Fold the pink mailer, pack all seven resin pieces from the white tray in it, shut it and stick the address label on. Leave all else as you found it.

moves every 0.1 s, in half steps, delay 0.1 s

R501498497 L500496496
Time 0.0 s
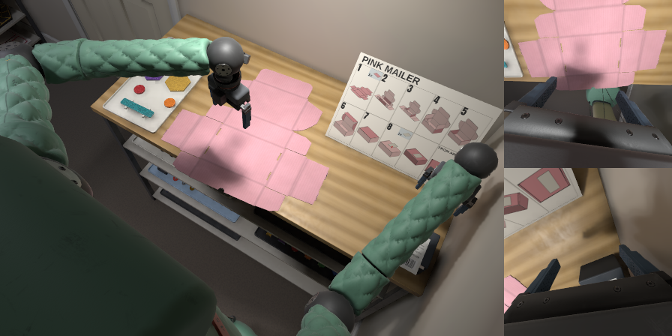C562 R631749354500600500573500431110e545739272 L485717406500600500573500431110e359668403

R501498497 B500501500
B499504501
L499498498 B497509502
B496514503
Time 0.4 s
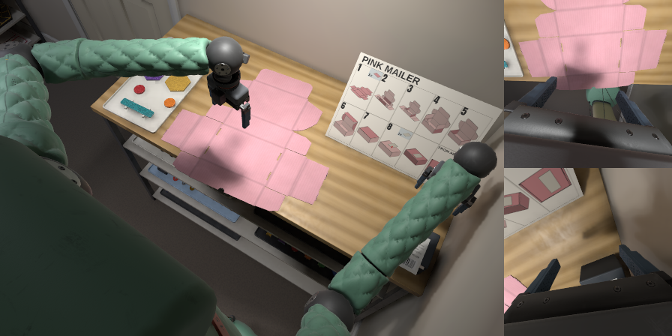C562 R630749355500600500573500432110e544739273 L484716406500600500573500431110e358667403

B495518504
B493523505
B492527506
B491531507
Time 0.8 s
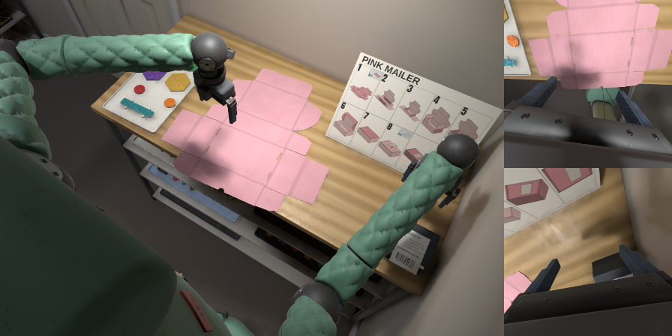C562 R620749361500600500574500432110e537739277 L474717410500600500574500432110e349667405

B490535508
B490537508
B489541509
B487543510
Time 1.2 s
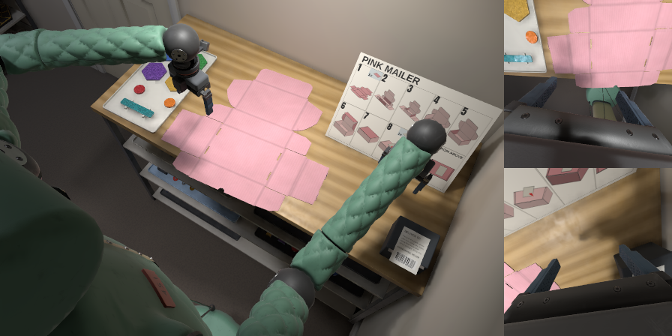C562 R603749372500600500575500434110e523739286 L456717418500600500575500434110e332667410

B486546511
B486549511
B486549511
B485551512
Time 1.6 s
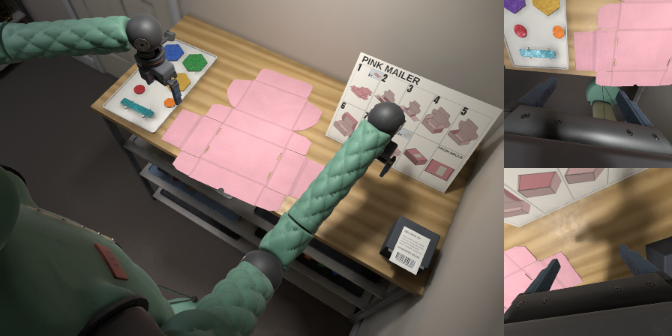C562 R578749387500600500578500437110e498739300 L428717428500600500577500437110e303667416

B485552512
B485552511
B485552511
B485551512
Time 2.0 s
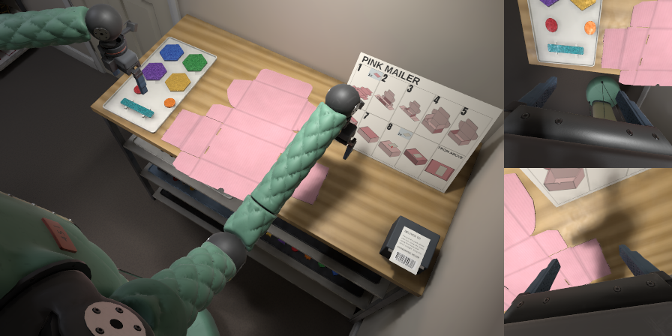C562 R552749402500600500580500440110e475739312 L401717438500600500580500439110e276667421

B486549512
B486549511
L501496497 B486547510
B487544510
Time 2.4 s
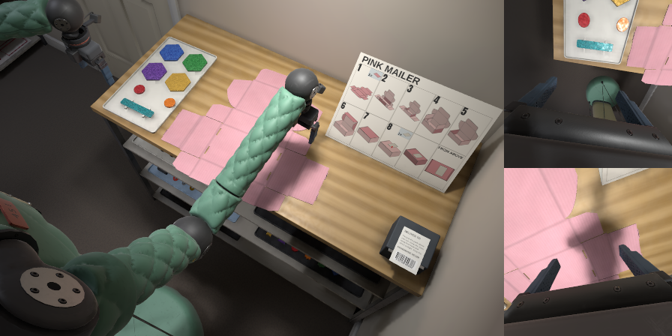C562 R530749413500600500581500442110e459739320 L379717445500600500581500442110e257668424

B488542510
B489540509
B489536508
B490533507
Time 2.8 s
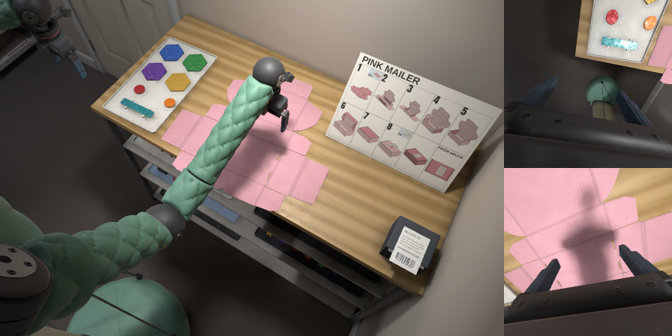C562 R509749424500600500583500444110e440739328 L357717451500600500583500444110e236668427

B492529506
B493525506
B494521505
B496515503
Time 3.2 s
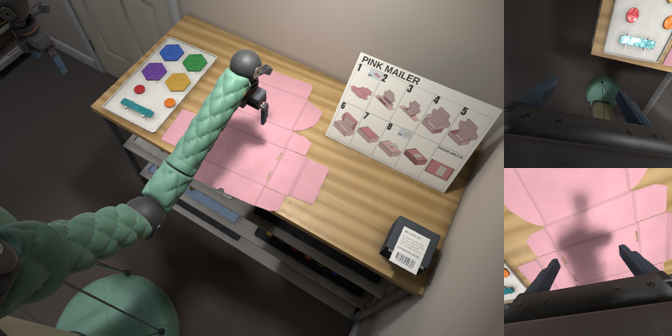C562 R493749431500600500584500446110e424739335 L340717455500600500584500446110e218668429

B497511502
B498507502
hold
R498496496
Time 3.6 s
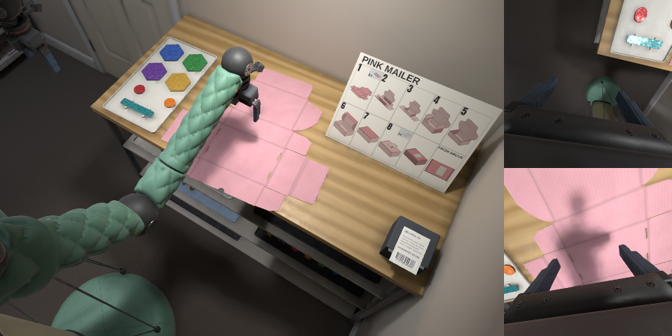C562 R489749433500600500584500446110e421739336 L336717456500600500584500446110e214668430

hold
hold
hold
R510498493502500499495 L517504498502500499495
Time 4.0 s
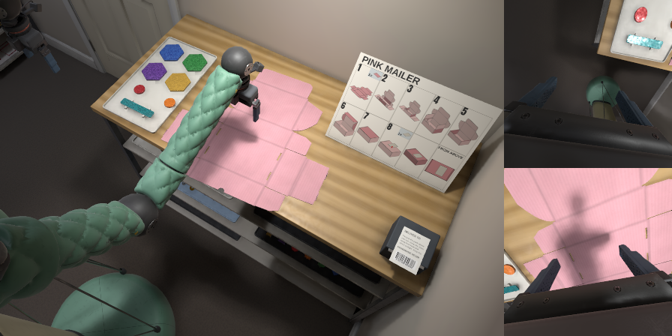C562 R489749432500600500584500446110e420739336 L337717456500600500584500446110e213668429

R524502486502498499484 L541512498502498499484
R547506477502498499500 L574526497502498499500
R564510471504498498488 L601536497504498498486
R573512467505498497500 L619544497505498497500
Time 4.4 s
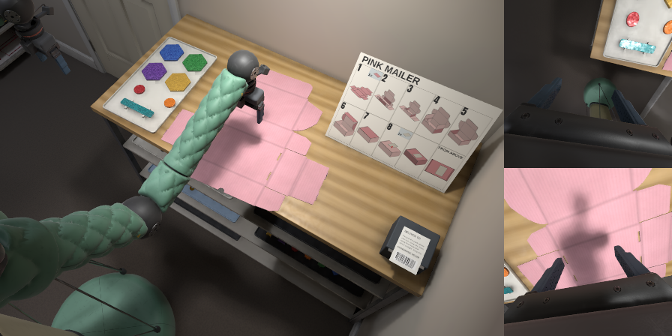C562 R496750429501600501585500447085e424739335 L347721456501600501585499447085e221675432

R575510463505496497489 L624544499507496496489
R574508464505496497500 L622544498507496496500
R574508464505496497490 L622546498505496497490
R574510464505498497500 L622546498505498497500
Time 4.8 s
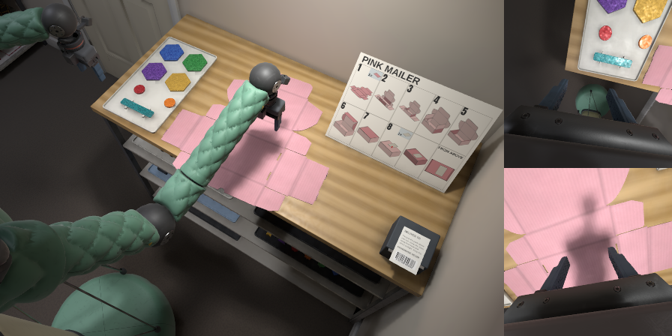C562 R512753423502600505586500449063e432740329 L374731457503600504586500449063e245692437

R575510466505498497489 L622544498507498496489
R575510466507496496500 L622544498507496496500e619540506
R575510466507496496490 L622546498507496496490e620534504
R577510462505496496500 L624546499507496496500
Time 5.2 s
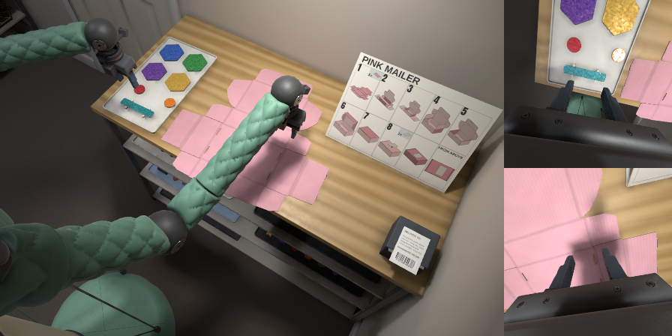C562 R528756416504600509587501452042e441740324 L399742457504600508587500451042e270703439

R576510465505498497489 L624548499506496495489
R576508465505498497500 L623544500506498495500
R573510467505496497490 L620544499505498497489
R572508465505496496500 L616544501505496497500
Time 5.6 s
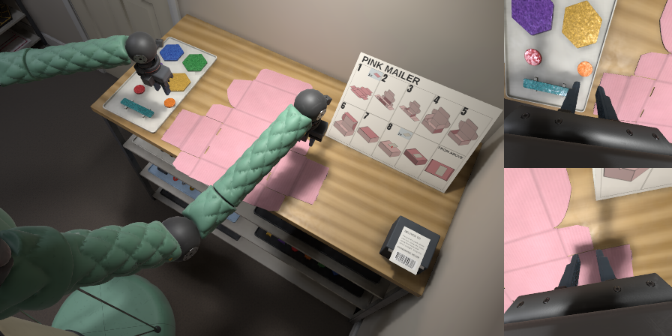C562 R545759409506599512588500453021e450739320 L426752457506599512588500453021e294709437

R563508469505498497500 L606540502506496495500e610506484
R548504474504498498500 L580530501
R530502483504498498500 L550518502
R512498492 L521508501
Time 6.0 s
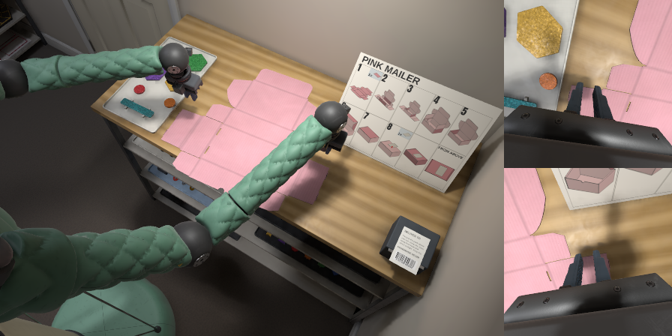C562 R557761403507599515589501455021e457737316 L447760457507599515589500455019e315711434

L503500501502500499500
R496494500499500498500 L496496500
hold
hold
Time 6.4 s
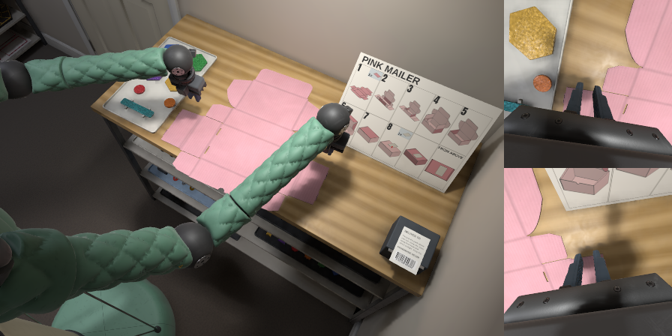C562 R558761402508598516590500455021e458736315 L449761457507599515589500455019e318711433

hold
R497496499e503492519 L496496500
R496494500e502492517 L494494501
hold
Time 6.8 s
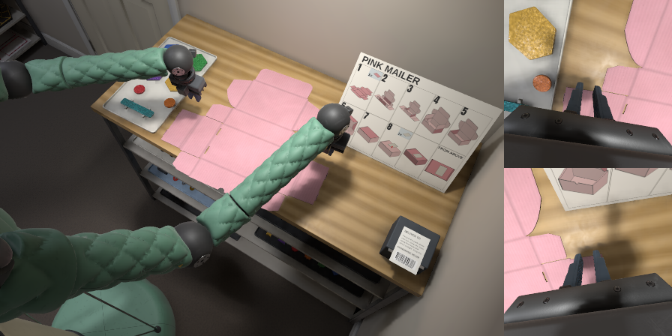C562 R558761402508598516590500456021e458736315 L449761457507599516589500455019e318712433

R496494500
hold
hold
R497510499500500500490 L496512500500500500491
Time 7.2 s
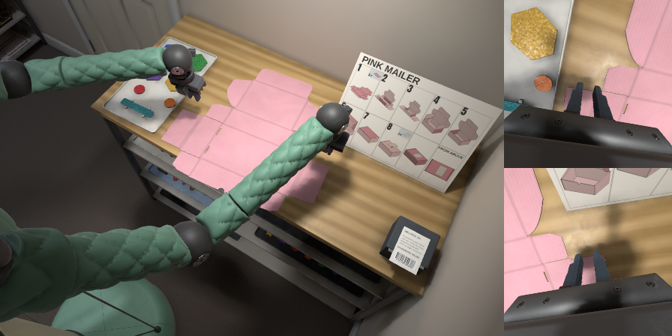C562 R558761402508598516590500455021e458737316 L448761457507599516589500455019e318711434

R494526501500500500480 L493528499499500498480
R492542502 L493544499
R490550503 L491552500502498499500
R494546501 L492548497
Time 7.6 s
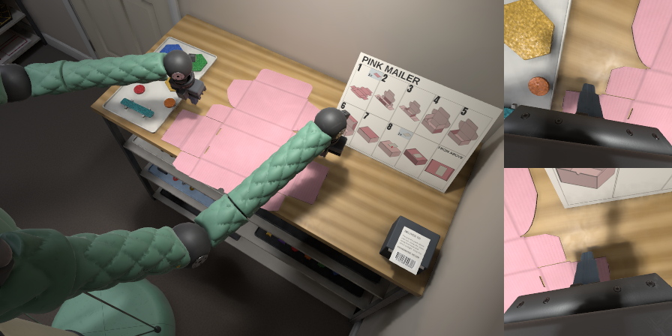C562 R557768403508599515590500455000e457737315 L448768457508599515589500455000e317713432

R494536496 L493536495
R493520486 L492524488
R489510477 L492514479499502498500e503504496
R489502463500502500500 L492502470
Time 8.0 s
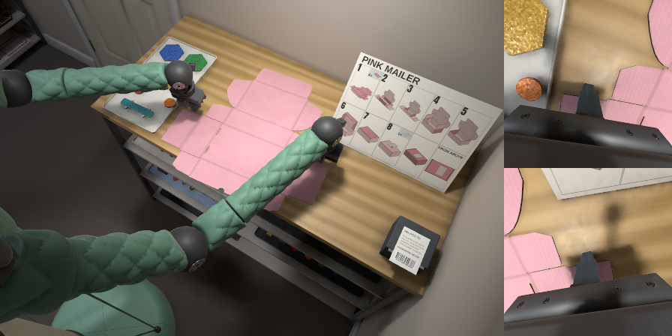C562 R556775401508598516590500456000e454740312 L446775455508598516590500456000e316717429

R487500451500504500500 L492502461500504500500
R488500439500506500500 L496502455498506501500
R487500433500506500500 L501502453498506501500
R488500430500506500500 L504502454498506501500
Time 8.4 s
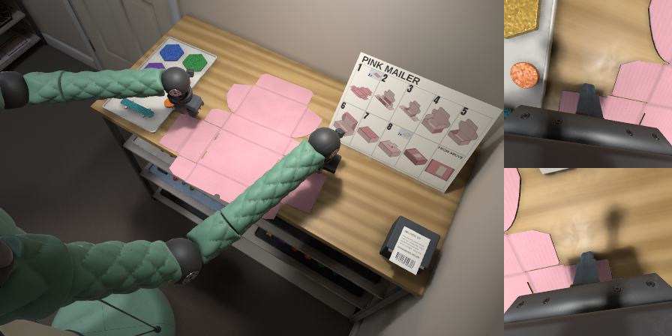C562 R554775391508598516588500453000e451743306 L446775449509598516588500453000e314718429

R489500432500506500500 L503502452498506501500
R487500433498506501500e484514472 L502502454497506499500
R488500439498506501500e484512477 L500502455497506499500
R490500447 L499502461500504500500
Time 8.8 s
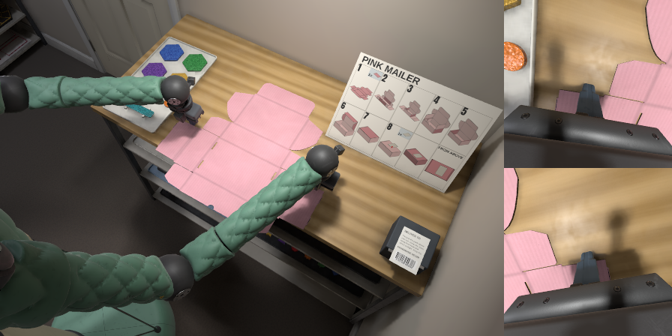C562 R551775377509598516586500449000e446748297 L447775440509598515586500449000e315720427

R491500455498504501500 L499502467500504500500
R494500470 L500502478
R496500482 L500502487
L498502492
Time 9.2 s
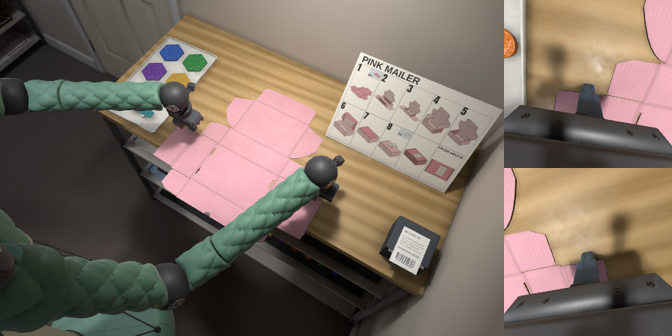C562 R550775370509598516585501447000e443750292 L447775435510598516585500447000e315721426

hold
L498502496
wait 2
R499492498 L499494498
R499484498501500502500 L498484496502504499514
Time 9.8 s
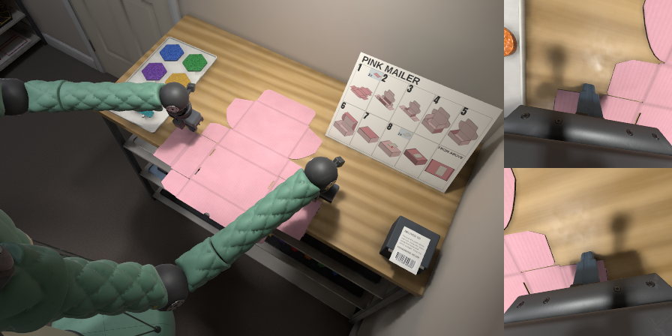C562 R550775369509598515585501447000e443750291 L447775434510598516585500447000e315721425

R496470497509502509500 L489466492511512499507
R494464492518502518514 L479456484520520499509e485478525
R489466481529502528507 L468456471531530500500
R485470474538502537508 L460458459540540500503
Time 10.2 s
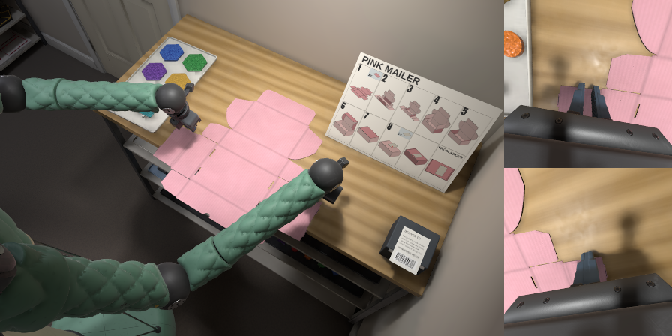C562 R550771368502598521584510446000e444750293 L445770432511597522580504440008e312719428

R484472468543504543500 L459466453547544501500
R483474466543504546500e513488518 L463476451551542504503
R483478461541502547504e526494481 L466488450552540506500
R483478457541502547507e534498446 L467496451553538508503
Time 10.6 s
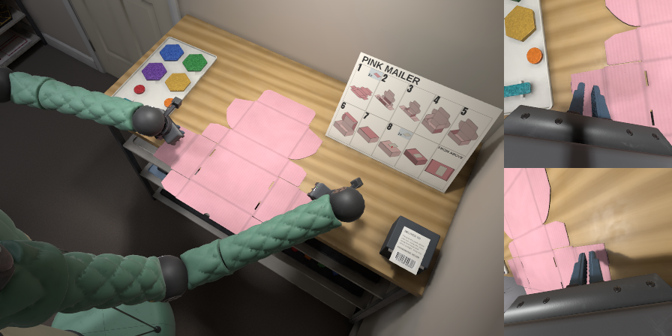C562 R547766362476583549573549453006e443749297 L437763423521585548559528424014e305714433

R482484449542502549500e531502427 L466502448556538510500
R481490443539502548506e526502425 L467502447556534510504
R480498427537504549500e519504415 L467504447558532509500
R477502418534506548506e510504406 L467506447559530511503
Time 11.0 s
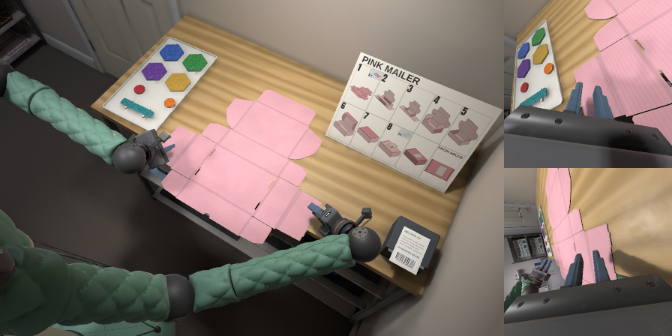C562 R544763352453553570550582472019e448750283 L431763412533562571535562430021e305711436

R476506409530512543500e491508395 L467504447560528513500
R474508406525522537504e468512389 L467504447561524515504
R477512416522534531500e440516400 L468508449562520517500e520526477
R480516436519544526500e424516426 L472512456560518517500e487552455
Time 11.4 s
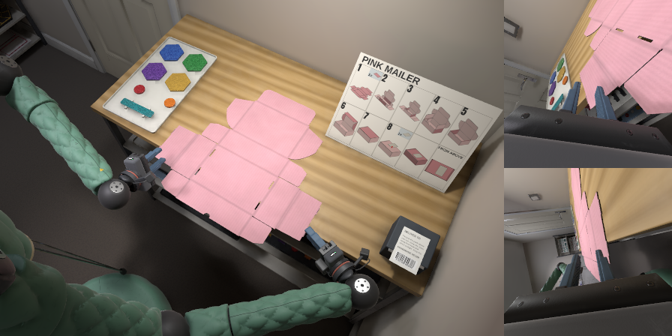C562 R540765333448520583520597489029e444752260 L424765400545531584516589458028e312710436

R481530467517542521500e422518472 L478530469552514515500e470560448
R486540494514536515500 L489542487544510512500e471556450
R495540512509524509500 L501544502526506507500e474546457
R497532512504512505504 L504536509512502503505e476536465
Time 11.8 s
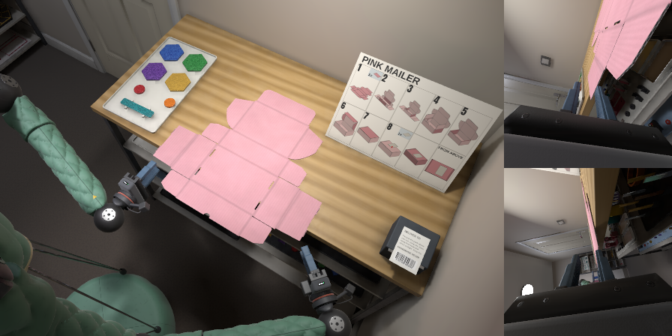C562 R536771325472502596502600499029e428756252 L420771394552504585502600494028e307721427

R499518507 L503520505505502502500e485520478
L500506500
R496496497500500500497 L497496499500500500497
hold
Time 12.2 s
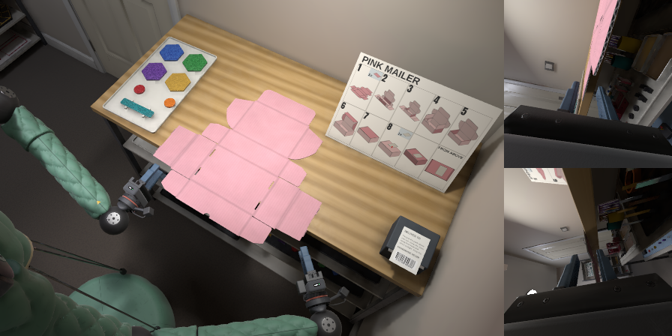C562 R537776326478500597500600501033e425757255 L421776395553499585500600500033e303726422

hold
L498498501
hold
hold
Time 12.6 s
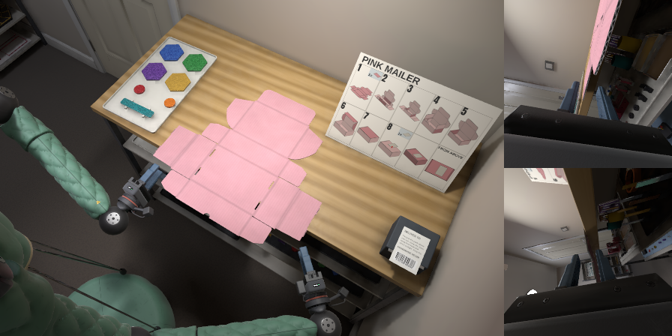C562 R536776326478500597500600500030e425757255 L421776395553499585500600500033e303726422

hold
hold
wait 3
R496496500 L497498499
hold
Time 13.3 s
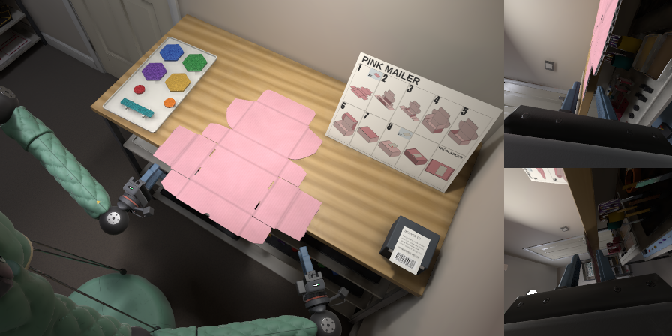C562 R536776326478500597500600500030e425757255 L421776395553500585500600500030e303726422

hold
hold
R493496508 L497496508
R486496520 L497496521
R477496540 L501496539
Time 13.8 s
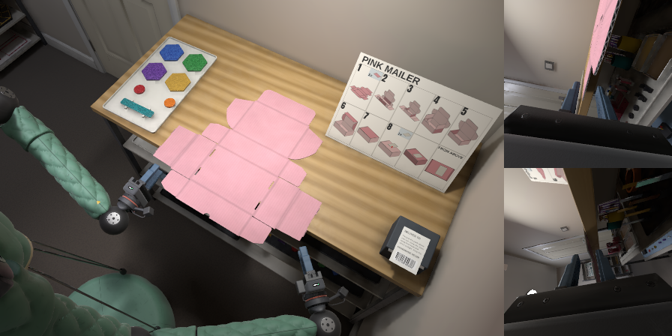C562 R535776327478499597500600500030e424757256 L421776396553500585500600500030e303725423

R475496553 L508498547
R477496553 L514498547e505482520
R483496546 L517498539
R491496531 L515496526
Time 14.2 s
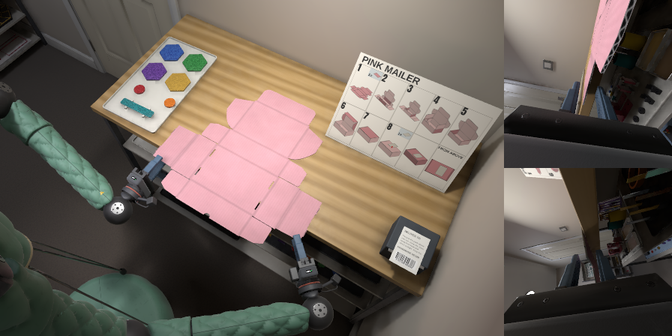C562 R531776336478500597500600500030e421758259 L423776405553499585500600500030e302723425

R495496513 L506498513
R495496504
L497496499
hold
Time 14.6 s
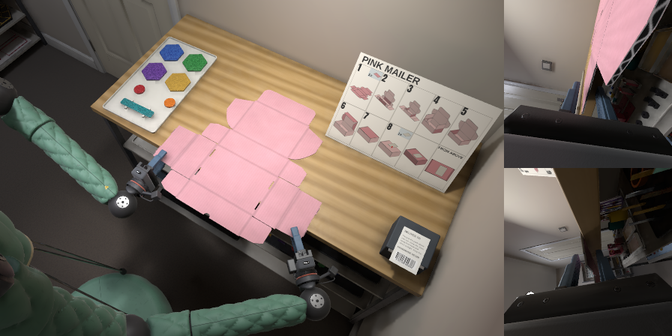C562 R530776341478500597500600500030e420759262 L425776409553499585500600500030e303721426

R497496499497500499470 L497498499498502501470
hold
R497496499500500500500 L498498501500500500500
hold
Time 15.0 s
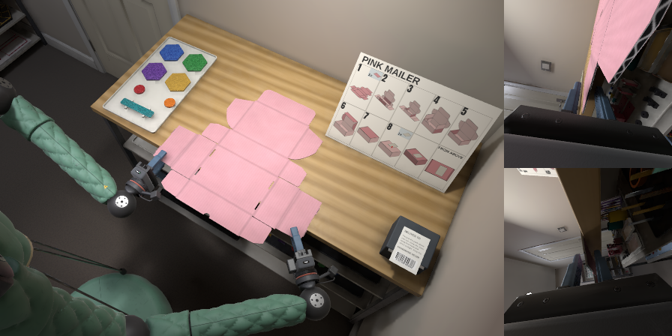C562 R530775341478501597500600499013e420759261 L425776409554500584500600500015e303721427

hold
hold
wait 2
R491492487496500502500 L491494487496500502500
R483486470493500504500 L483488470493500504500
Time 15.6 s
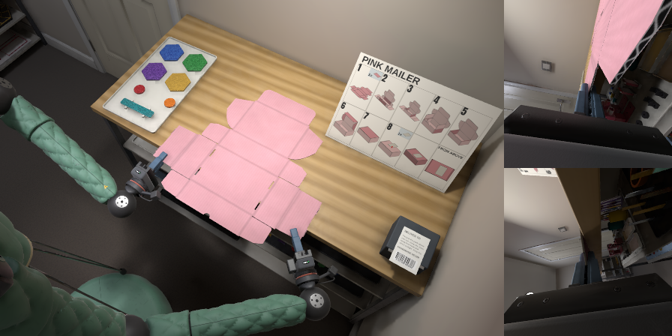C562 R530775341478500597500600500002e420759262 L425776409553500585500600500002e303721427

R471474450485500510500 L472476447485500510500e487500500
R463460434477500516500 L465464433476500514500e481498503
R462450427468500520500 L462452427468500520500e475496503
R465442433459500525500 L466446430459500525500e476496505
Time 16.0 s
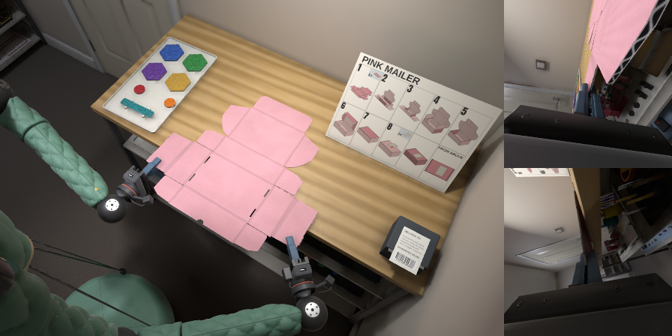C562 R526771332478509597493599489002e414759252 L421771399553513584494599489002e299721427

R474440448454500529500 L475444445454500529500e484492508
R483442461451500531500e534482437 L482444460451502531500e490488512
R491444478449500532500 L490446476449500532500e496484515
R497448488447500533500 L497448488447500533500e503482519
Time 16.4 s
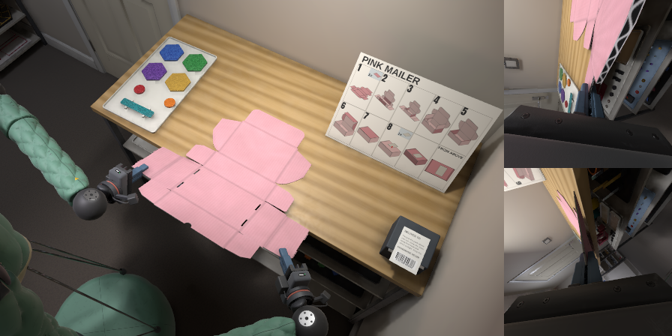C562 R520759320473534590474588459002e414756236 L415760387546548575475588459002e295720428

R503452501449500532500 L503454501449502532500e508480521
R508454512447498533500 L505458511447500533500e511478522
R512462521449498532500 L510464520448500530500
R515470526452500530500 L514472524451500528500
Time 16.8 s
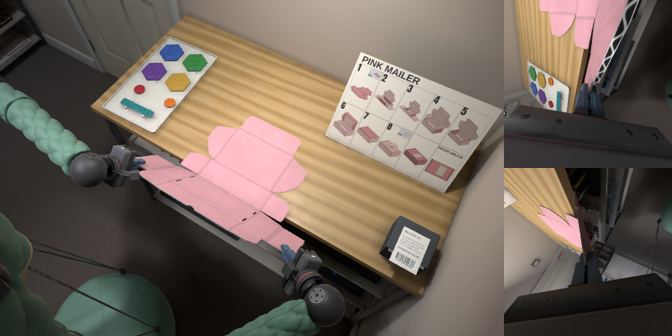C562 R521749320462558573457558431002e431751228 L415750386531581550457558431002e296717431

R514486524460500524500e600464500 L514488524460500524500
R510502520473500518500e583460479 L510504520470500517500
R505522511487500509500e557464466 L504522513
R503536505496500502500e534472461 L501536506498502501500
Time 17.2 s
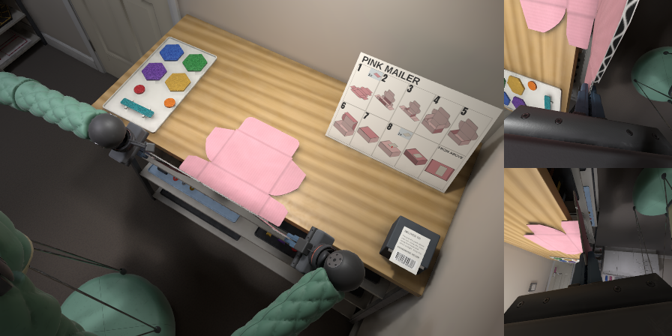C562 R524746325451568555449528419002e450743226 L419748391515596524449528419002e299714433

R500540504505500496500e524476464 L501542506505502496500
R502538508508500494500e518478469 L503540510508500494500
R503530510508500494500e509490487 L504532509508500494500
R502522508508500494500 L502522508508500494500
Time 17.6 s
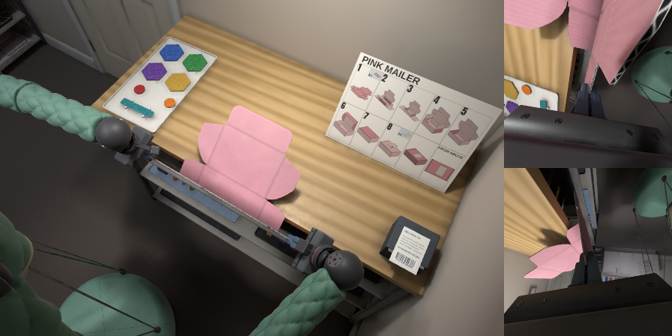C562 R525754326452567556449530419002e455738217 L420755393516595526449530419002e297716432

R495512498513500491500 L497514499513500491500
R488508486521500488500 L489510487521500488500
R480510472532500480500 L481512474531498481500
R473516462543500474500 L475518463540498474500
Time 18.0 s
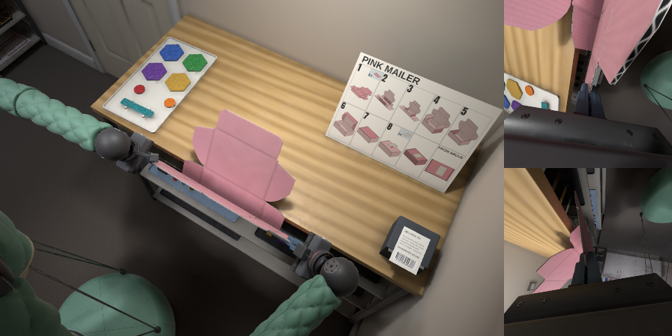C562 R525758326456565562452541423002e450740216 L420760393522591535451541423002e295717431

R471524459549500472500 L474524461548500470500
R473528462549500469500 L475530463551500468500e493526472
R478532469549500469500 L479534470551500468500e500524473
R481538474552500470500 L482536473551500468500e505528469
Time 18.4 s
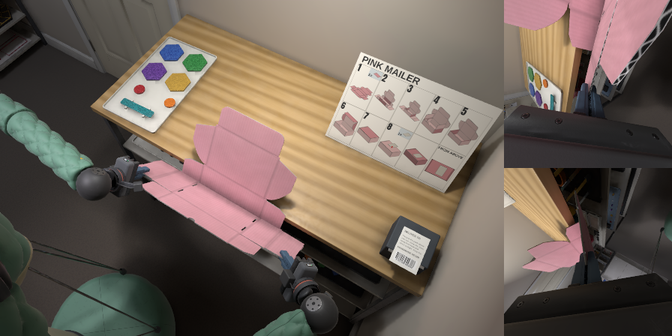C562 R520763318468549581464573442002e428746212 L415764385539569561464573442002e292723425

R485538478552500470500 L485534478549500469500e511530468
R487530482549500469500 L487530482549500469500e519526471
R490516489547500468500 L490516489549500469500e514526469
R496502495546502471500 L496500495548500470500e497532457
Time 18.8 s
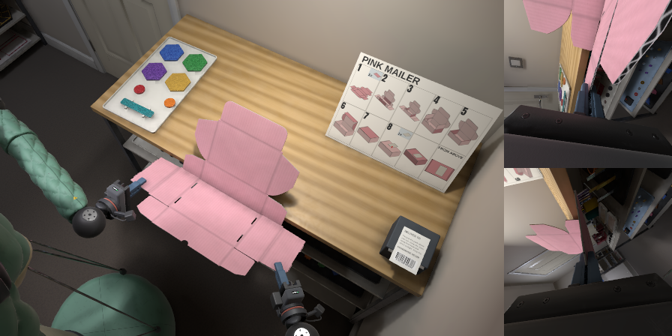C562 R517771313475522594483595474002e411752220 L412772380551531580484595473002e293728419

R507488514536502478500 L505488511536498478500e485530461
R516484532525502483500 L514486529526498485500e485520474
R528490553513502491500 L527490551
R538500564504502498500 L537500562
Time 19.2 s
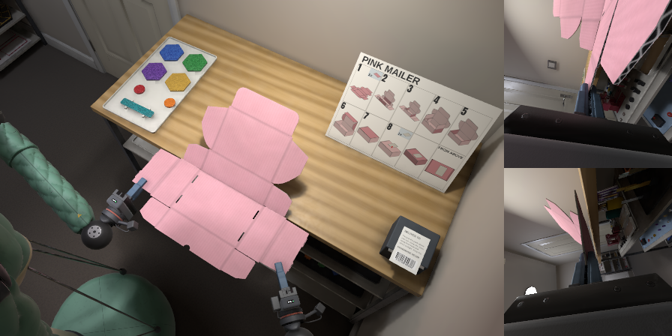C562 R518771315477500597501600501002e410755231 L413771383553499585501600500002e291734412

R542506568498502501500 L541506567
R539510566496502502500 L541510565498500501500e523486520
R534508561 L533510559496498502500e522486518
R531506554496502502500 L530508552e520488514
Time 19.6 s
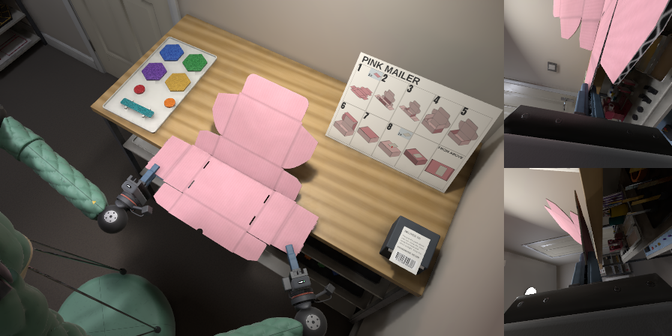C562 R527773329477499597501600501002e419756241 L422773397554498584501600502002e294731415

R521506539 L521508539e517492507
R512506525 L512508525e513496505
R507504514 L507504514
R504502507500500500528 L504502507500498500528
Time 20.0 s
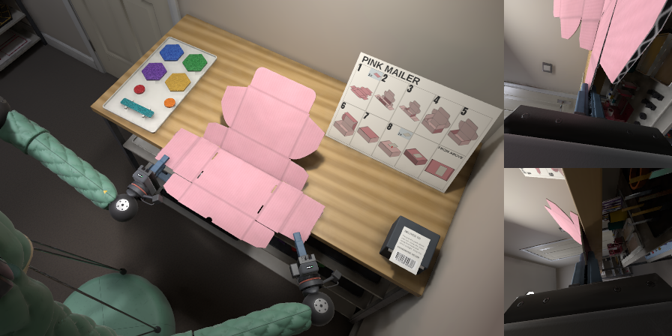C562 R533775338478500597500600500002e426756247 L428775406554500584500600500002e297729418

hold
R498498501
L498498501
hold
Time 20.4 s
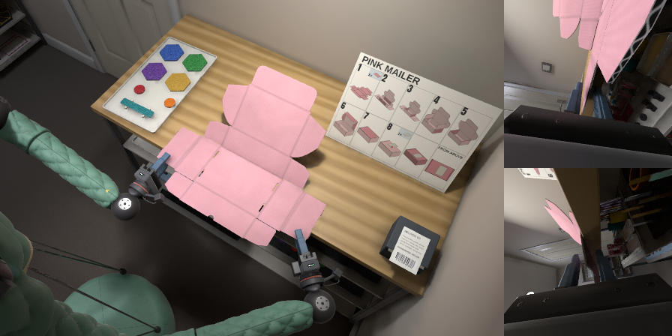C562 R533776339477500597500600500030e427756248 L428776407553500585500600500030e297729418

hold
hold
hold
R489496492 L495498489
R479496484 L490498476
